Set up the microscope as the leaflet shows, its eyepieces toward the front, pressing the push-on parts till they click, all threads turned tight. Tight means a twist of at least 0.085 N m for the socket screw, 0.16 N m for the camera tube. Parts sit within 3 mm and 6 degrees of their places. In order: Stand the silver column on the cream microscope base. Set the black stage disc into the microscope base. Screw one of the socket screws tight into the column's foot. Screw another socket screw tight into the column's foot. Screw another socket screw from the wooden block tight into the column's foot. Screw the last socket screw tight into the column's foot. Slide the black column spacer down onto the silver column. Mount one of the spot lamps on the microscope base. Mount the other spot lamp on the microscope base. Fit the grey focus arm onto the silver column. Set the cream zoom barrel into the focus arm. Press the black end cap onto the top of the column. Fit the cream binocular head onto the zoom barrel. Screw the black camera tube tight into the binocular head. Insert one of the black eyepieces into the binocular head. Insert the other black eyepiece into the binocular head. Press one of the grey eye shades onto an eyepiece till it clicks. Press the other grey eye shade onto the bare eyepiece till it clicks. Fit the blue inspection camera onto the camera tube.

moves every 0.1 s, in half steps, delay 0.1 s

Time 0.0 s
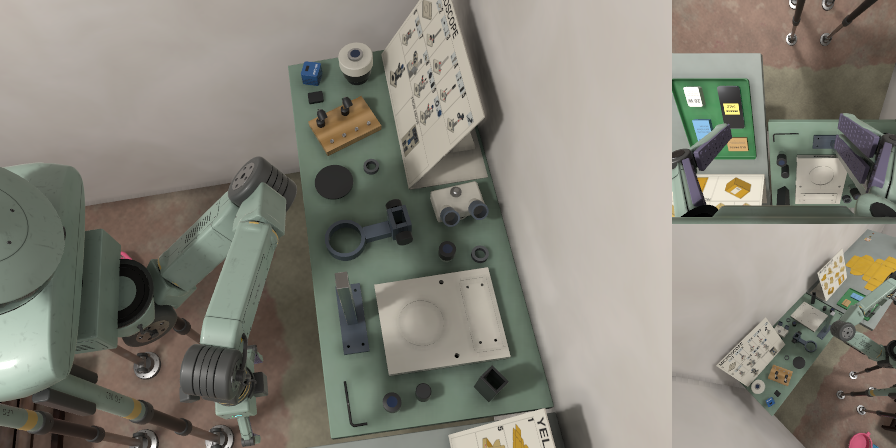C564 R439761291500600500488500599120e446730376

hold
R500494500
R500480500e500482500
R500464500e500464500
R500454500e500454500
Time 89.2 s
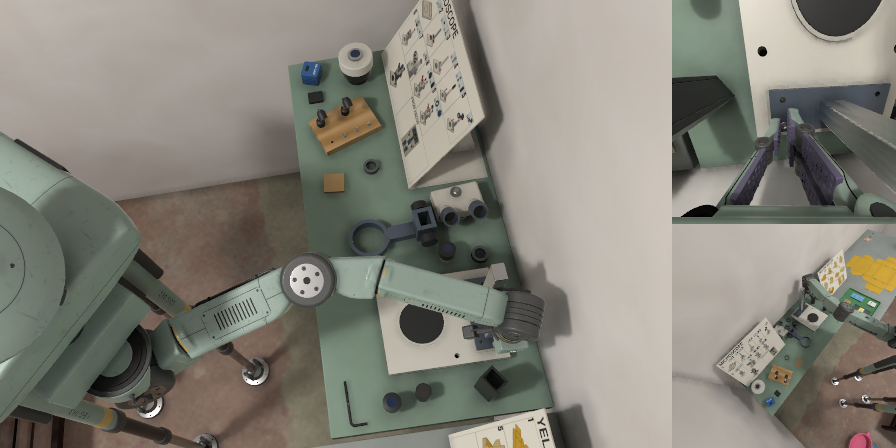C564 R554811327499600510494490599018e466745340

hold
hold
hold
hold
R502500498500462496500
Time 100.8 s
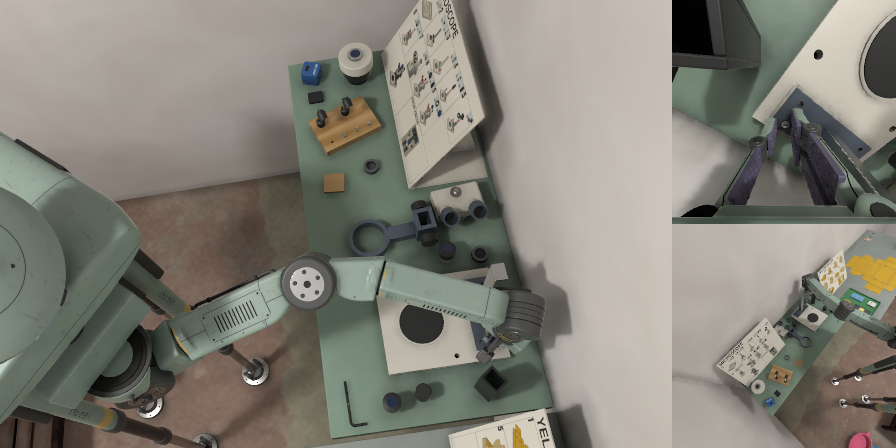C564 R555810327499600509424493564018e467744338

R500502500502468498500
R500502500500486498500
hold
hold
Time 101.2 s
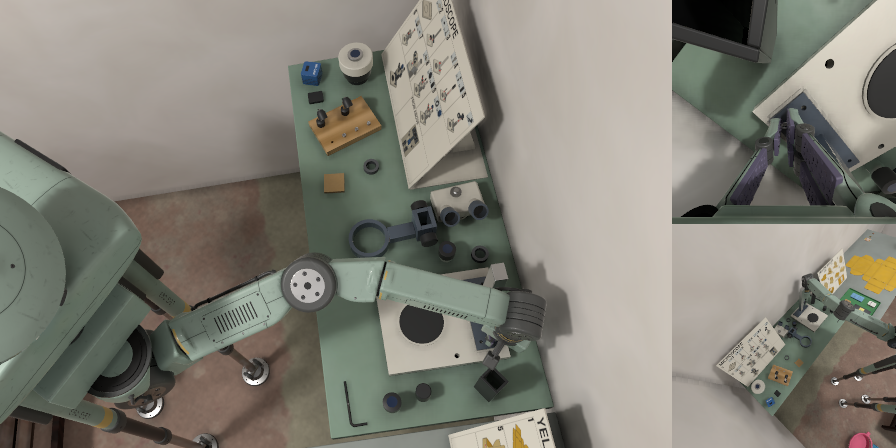C564 R555811327499600509417494556006e467744338

hold
R502502502500500500497
R502502502500502500500
R502502502502504500500
hold
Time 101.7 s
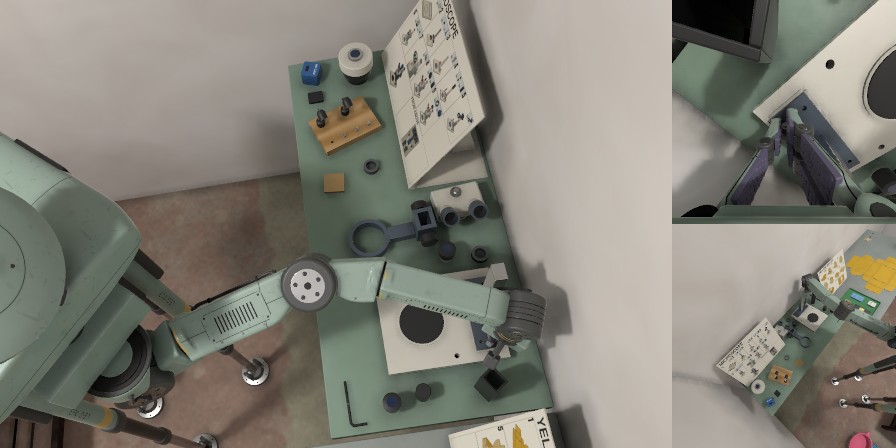C564 R555811327499600509418494556005e467744338

hold
R502500502500530502500
R502500502498560504500
R500502502498576506500
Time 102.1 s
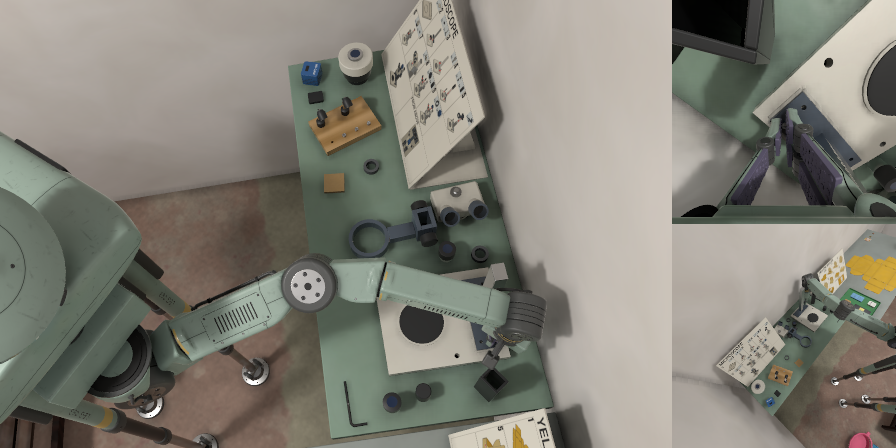C564 R555811327499600509431493572005e467744338

R500502500500574506512
R500502502502548504500
R500502502500520502500
R500502506
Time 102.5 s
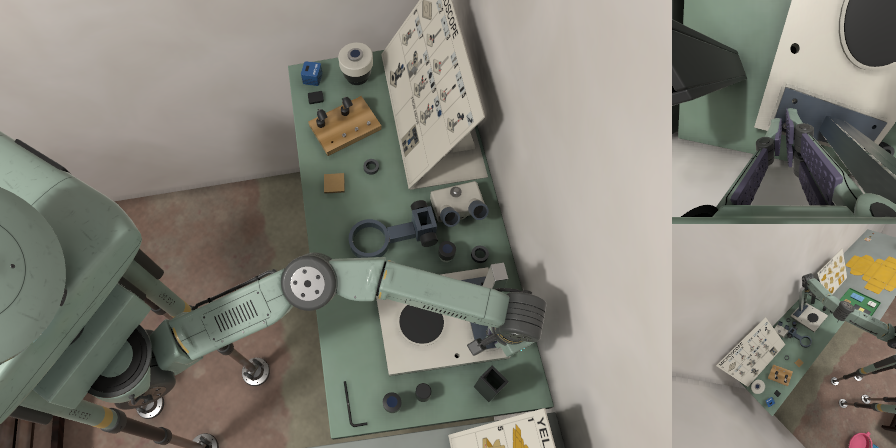C564 R555811326500600509459491591010e467745339

hold
hold
hold
hold
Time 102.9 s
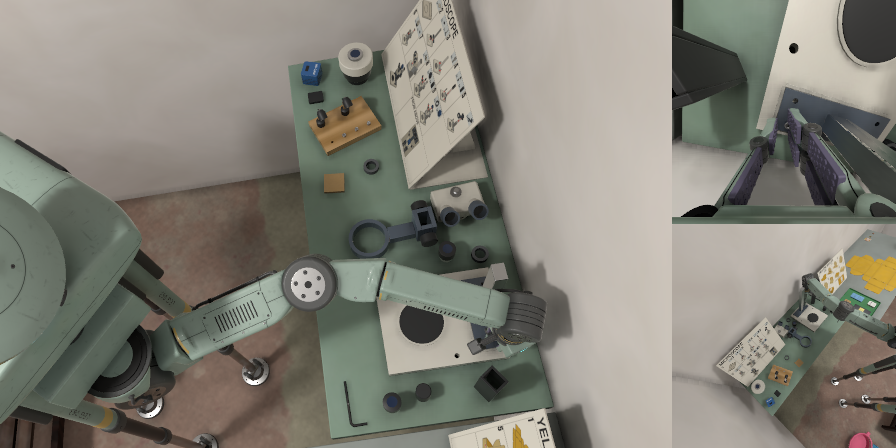C564 R555811326499600509459492591016e467745339

R500500504502508500500
R500498502502516502500
R500498502502522502497
R500496502500522502500
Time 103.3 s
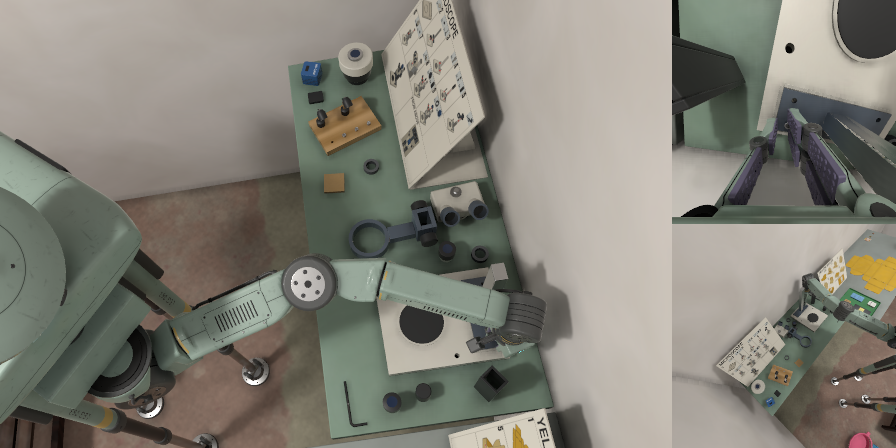C564 R555811326499600509467491594015e467745339

R500494502500522502500
R500494502500520502500
R500494502502520502500
R500492502502522502500
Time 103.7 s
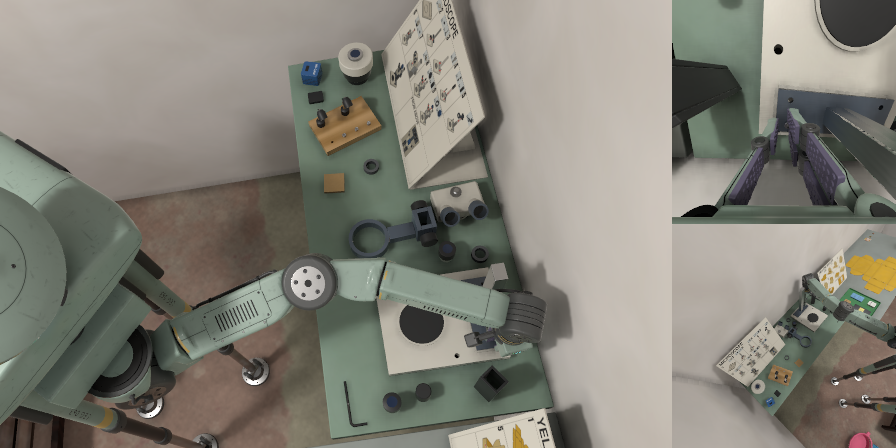C564 R554810326499600509481491598014e467745339

R500490502502522502500
R500490504500522502500
R502488504500520500500
R502488502500520500500
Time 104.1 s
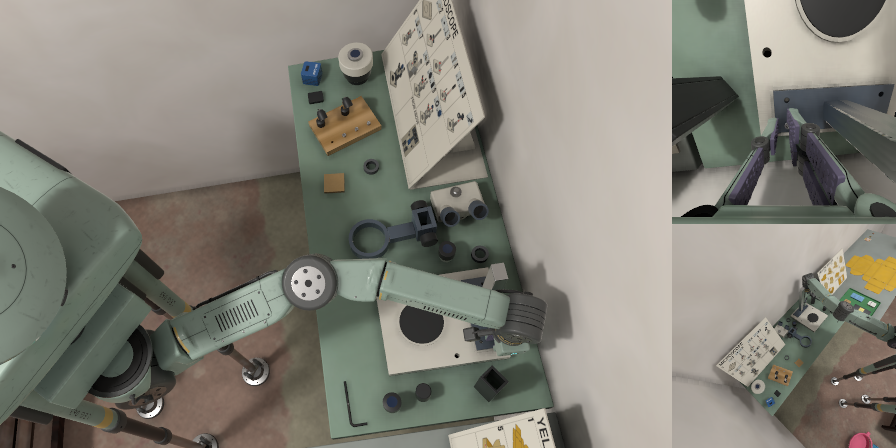C564 R554810326499600509497491600014e467745339

R502488502
hold
hold
R502488502502508500500
R502488502502514500500
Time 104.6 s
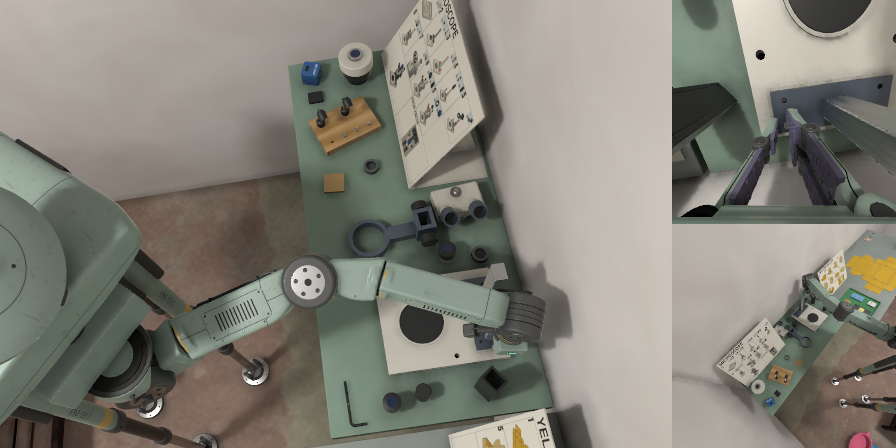C564 R554810326498600509503491600014e467745339

R502488504500518500500
R504490502500518500500
R504492498500518500500e502528508
R500496500500516500500e505552518
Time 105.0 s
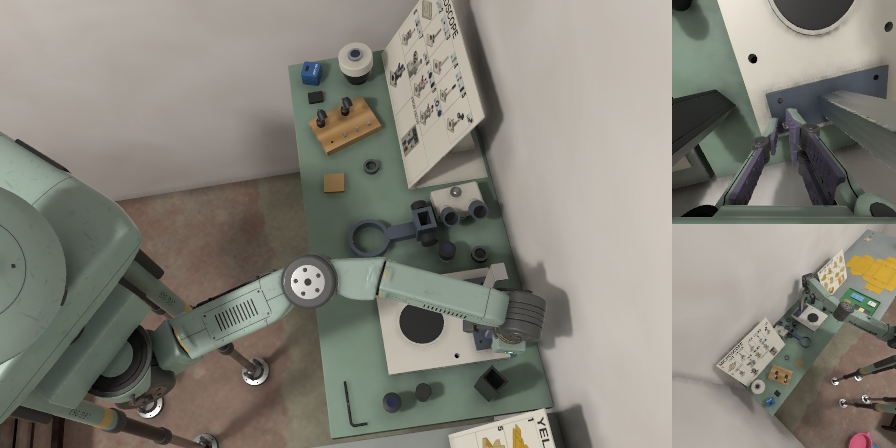C564 R554809327499600509513491599014e467747339

R498500506e501546518
Re500522508
hold
hold
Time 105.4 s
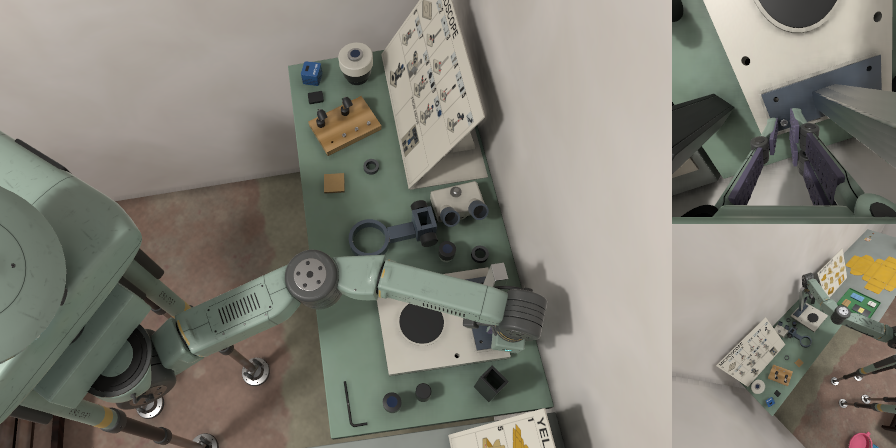C564 R554809327499600509519491598015e467753342

R502504500502460496503
R502504500502420492500
R502504500502398492500
R502504502499396490500
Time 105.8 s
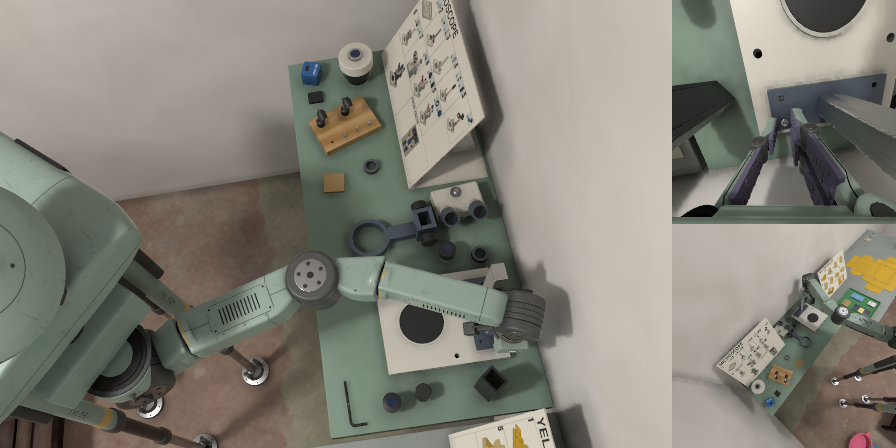C564 R555809327499600510483490598018e467753341

R502504502499396490500
R500502504501396490500
R500502500501396490500
R500504500501398490500
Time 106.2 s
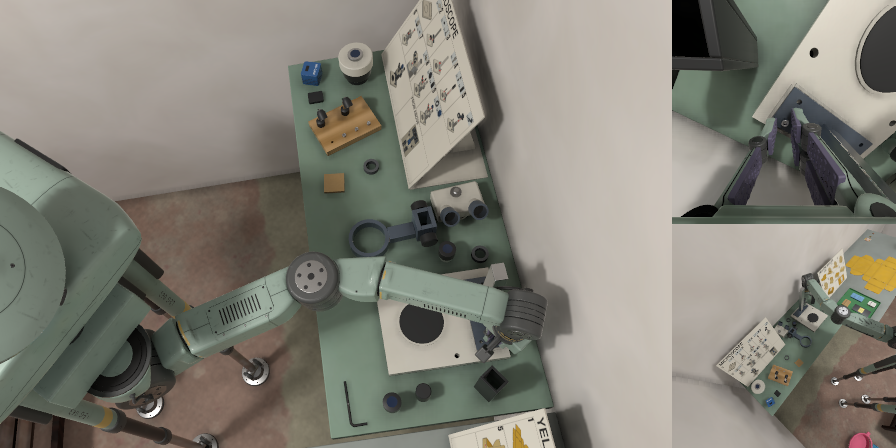C564 R555810327499600510416494554018e467754341

R500504502499396490500
R500504502499398490500
R500502502501398490500
R500502500502402492500
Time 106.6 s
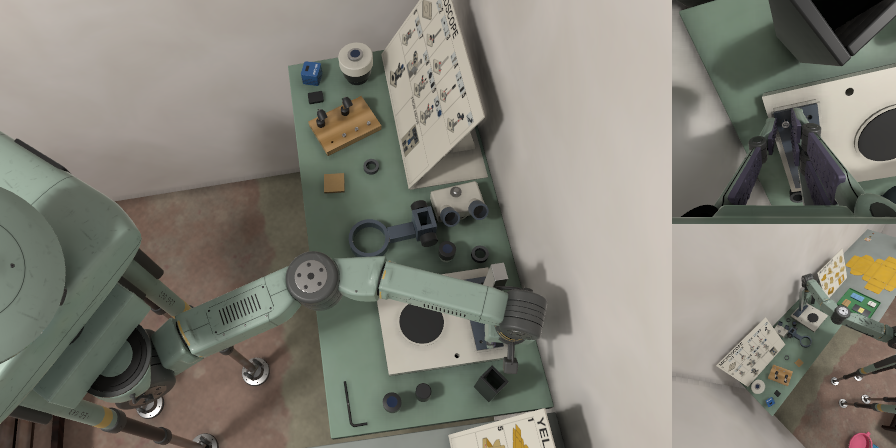C564 R555810328499600509400500492018e467754341

R500502500500438494500
R500502500500476498500
hold
hold
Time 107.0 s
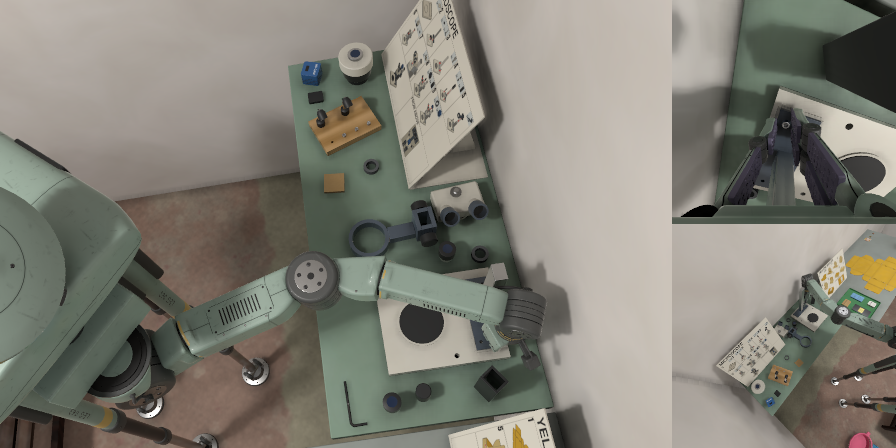C564 R555810328499600509410503456018e467754341

R500502500500510500500
R500502500500518500489
hold
hold
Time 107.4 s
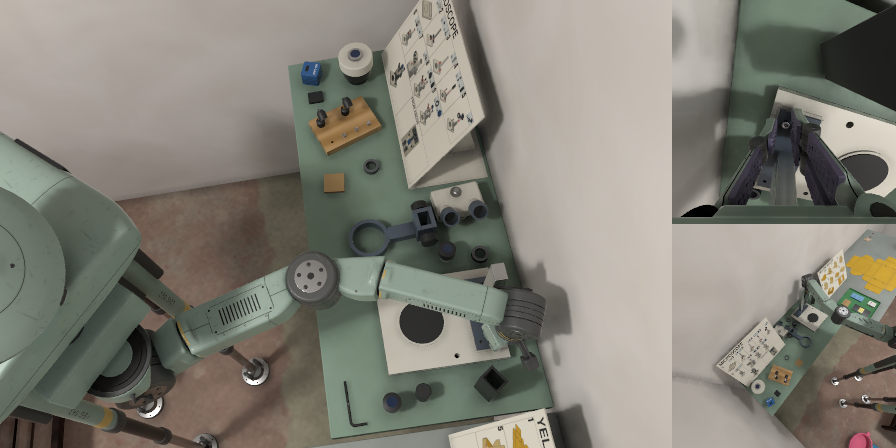C564 R555811328499600509407503463014e467754342

R500502502500502500500
R502502502500506502500
R502502502500530504500
R502502502500558504497
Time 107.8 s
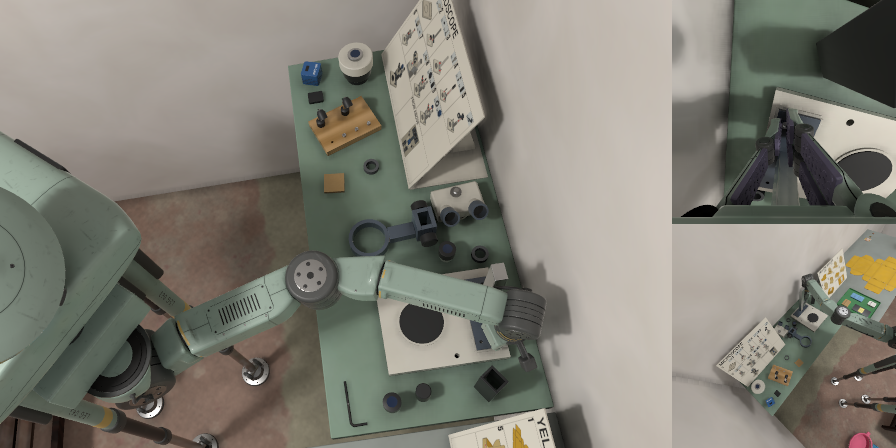C564 R555811327499600509404501471006e467754341

R502502502500572506500
R502502502500572506500
R502502502500548504506
hold
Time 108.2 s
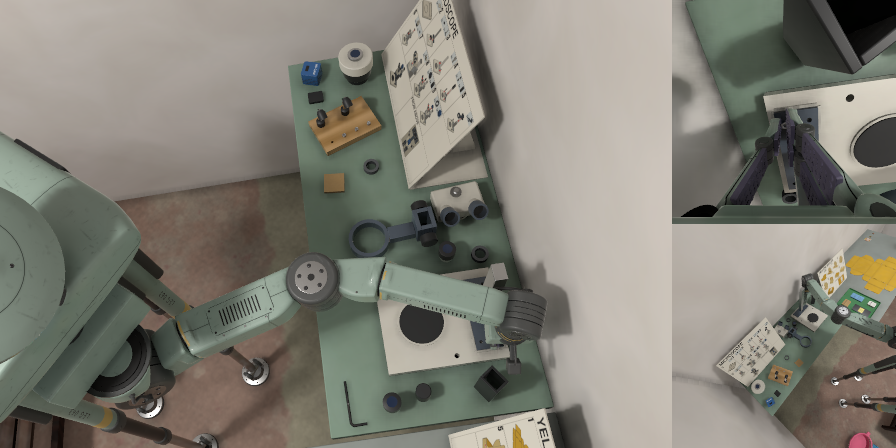C564 R555811327499600509401498512007e467754341

hold
hold
hold
hold
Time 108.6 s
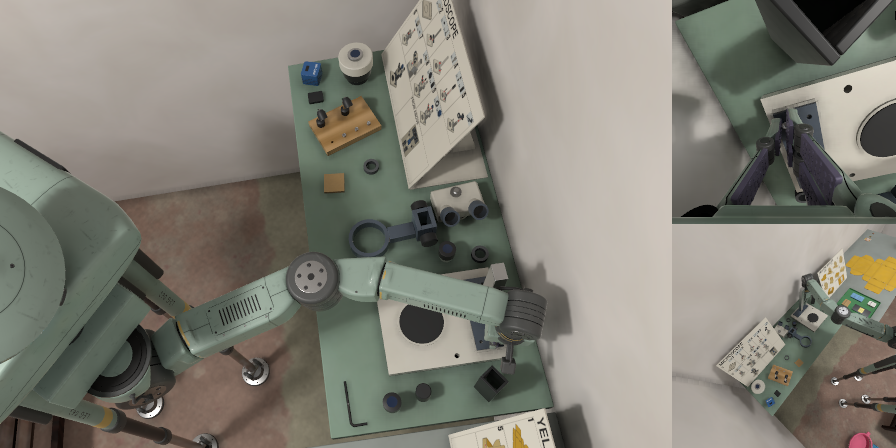C564 R555810327499600509401498516005e467754341

R500502502502500500512
hold
hold
hold
